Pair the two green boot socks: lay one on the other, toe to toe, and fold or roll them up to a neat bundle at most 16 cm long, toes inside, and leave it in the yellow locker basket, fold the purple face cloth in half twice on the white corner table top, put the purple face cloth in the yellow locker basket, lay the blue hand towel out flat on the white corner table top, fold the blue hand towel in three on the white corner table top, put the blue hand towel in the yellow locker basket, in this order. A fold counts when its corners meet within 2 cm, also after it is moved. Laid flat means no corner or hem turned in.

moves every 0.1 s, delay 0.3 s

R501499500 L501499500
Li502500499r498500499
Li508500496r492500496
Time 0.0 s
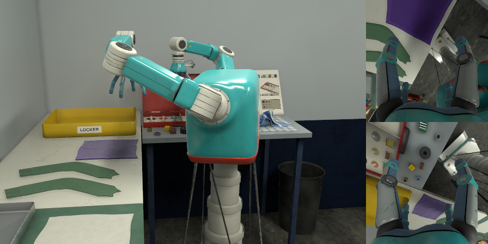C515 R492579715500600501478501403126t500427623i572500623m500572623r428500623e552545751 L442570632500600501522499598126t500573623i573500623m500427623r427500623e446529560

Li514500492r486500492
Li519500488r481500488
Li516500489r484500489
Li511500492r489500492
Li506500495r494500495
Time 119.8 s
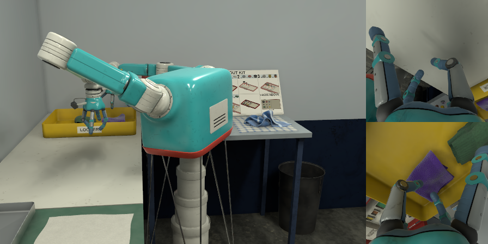C515 R400613761493600504489495599025t500481623i596500608m500519623r407500612e475563746 L411602608500600501400500496024t500519623i592500612m500481623r405500609e402521541

hold
R503498501 B500500501
R504498501 L501499499 B501500503
R506499502500501500500 L501499497500499500500 B502500507
R507499501 L501499495500498500500 B503500512
R509498501500501500500 L502499493500498500500 B503500516
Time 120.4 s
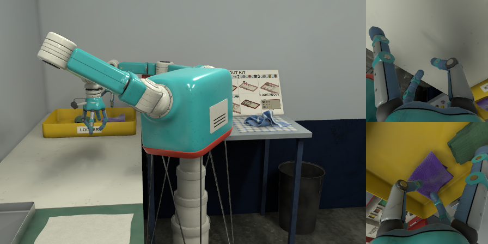C515 R400611761493600504488495599025t500481623i596500608m500519623r407500612e475562746 L411602608500600501400500496024t500519623i592500612m500481623r405500609e402521541

R512497503 L502498493 B504501518
R516498505500502500500 L501498494500499500500 B505502519
R520499508500503500500 L500499495 B505503520
R523499509500504500500 L501499496500499500500 B505504521
R525498510500504500500 L502499497 B505505520
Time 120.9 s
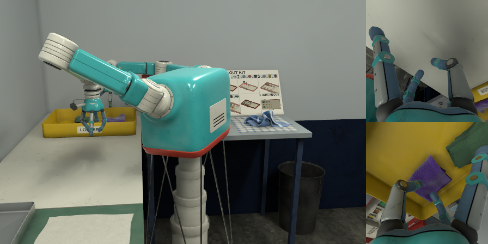C515 R397611759493600504486495599025t500481623i596500608m500519623r407500612e472562749 L411602603500600501401500489024t500519623i592500612m500481623r405500609e405521535

R526498511500504500500 L500499497 B506506520
R526499512500505500500 B506507519
R525499511500505500500 L499499499 B505508516
R526499513500504499500 L499498501500501500500 B504508513
R525497512500504500500 B503509512
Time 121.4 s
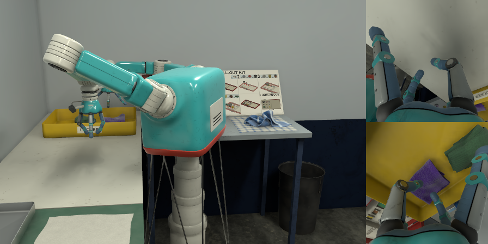C515 R394611757493600504484495599025t500481623i596500608m500519623r407500612e470561758 L411602595500600501402500479024t500519623i592500612m500481623r405500609e411522527

R520498509499503500500 L500499500500501500500 B501510511
R516499507499503500500 L500499500 B500510510
R512499504 L500499500 B499511509
R508498503500501500500 L500498500500501500500 B498511506
R506498503500501500500 L499499501
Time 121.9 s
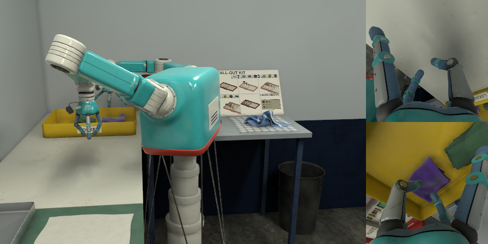C515 R396611760493600504486495599025t500481623i596500608m500519623r407500612e472560765 L408602592501600501403501475024t500519623i592500612m500481623r405500609e414522524

R505498502 L499499502
R503499501500501500500 L500499502
R502499501 L501499501500501500500
hold
R503498501 L501498500
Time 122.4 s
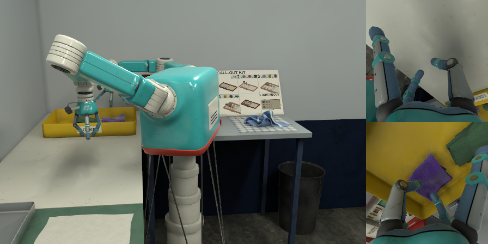C515 R398611761493600504487496599025t500481623i596500608m500519623r407500612e474559767 L408602592501600501403501475024t500519623i592500612m500481623r405500609e414522524

hold
L500499501
R501499500
Rt500499500m500501500 B500500500
R500501502500502500500t500494500m500506500
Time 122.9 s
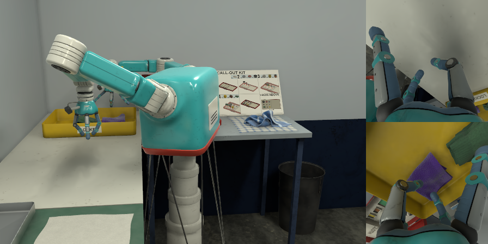C515 R398611761493600504488496599025t500481623i596500608m500519623r407500612e474559767 L408602592501600501403501476024t500519623i592500612m500481623r405500609e414522524

R497505505500504500500
R498510512500509499500t500496500
R496516518499513499500
R492522521498516499500
R492524521498518499500
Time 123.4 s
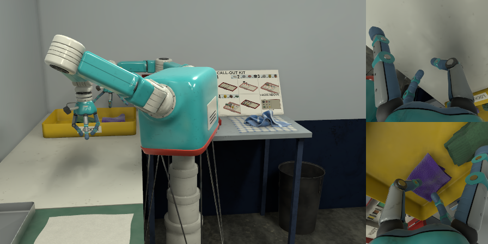C515 R397612762494600504490496599032t500477623i596500608m500523623r407500612e473560767 L407602592501600501403501475024t500519623i592500612m500481623r405500609e414522524

R495522517499514499500
R497520511
R499519506
R500518504
R500514502
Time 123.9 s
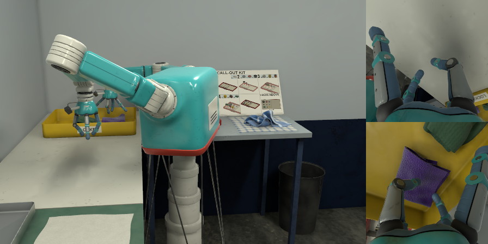C515 R394624772497600502518498598036t500475623i596500608m500525623r407500612e468566764 L408602592501600501403501475024t500519623i592500612m500481623r405500609e414522524

R500509501
R501505500
hold
hold
Rt500499501
